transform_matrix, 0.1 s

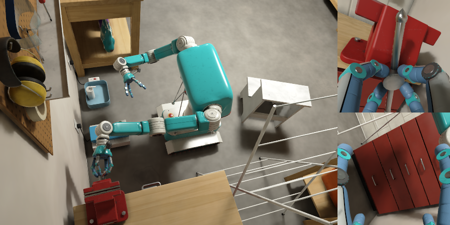R 461 -85 664, -33 92 -19, 87 38 31, 126, tips 0 -73 123, 72 0 123, 0 72 123, -72 0 123. L 729 466 939, 19 98 -1, 36 -6 93, 23, tips 0 16 121, 17 0 120, 0 -20 122, -20 0 123. Camera 643 741 2096, -22 -40 -89, -96 25 13
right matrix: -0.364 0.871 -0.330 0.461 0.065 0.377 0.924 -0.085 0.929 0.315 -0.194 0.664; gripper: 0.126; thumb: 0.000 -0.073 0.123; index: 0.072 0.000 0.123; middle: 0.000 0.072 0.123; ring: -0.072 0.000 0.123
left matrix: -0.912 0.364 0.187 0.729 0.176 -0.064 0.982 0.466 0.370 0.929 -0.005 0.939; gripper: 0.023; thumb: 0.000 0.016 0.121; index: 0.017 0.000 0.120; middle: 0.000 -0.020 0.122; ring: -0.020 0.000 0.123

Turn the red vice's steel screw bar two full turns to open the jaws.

right matrix: -0.363 0.871 -0.330 0.461 0.065 0.378 0.924 -0.084 0.929 0.314 -0.194 0.663
left matrix: -0.977 -0.074 0.199 0.731 0.198 0.027 0.980 0.466 -0.078 0.997 -0.012 0.935; gripper: 0.008; thumb: 0.000 -0.003 0.109; index: -0.010 0.000 0.103; middle: 0.000 0.012 0.100; ring: 0.012 0.000 0.100
